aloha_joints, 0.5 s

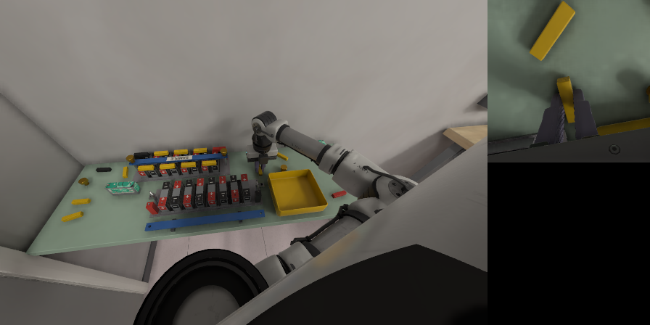R joints 96 93 -92 111 -87 88 35, 592 -299 14, -1 0 -100, -34 -94 0, 13. Torso joints 604. Base. Head -28 48. Camera 239 -37 543, 59 -31 -75, -47 -88 0
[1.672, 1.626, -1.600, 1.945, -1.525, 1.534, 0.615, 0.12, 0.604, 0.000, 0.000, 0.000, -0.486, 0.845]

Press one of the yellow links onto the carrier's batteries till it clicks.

[1.662, 1.695, -1.496, 1.977, -1.425, 1.601, 0.494, 0.00, 0.604, 0.000, 0.000, 0.000, -0.486, 0.845]
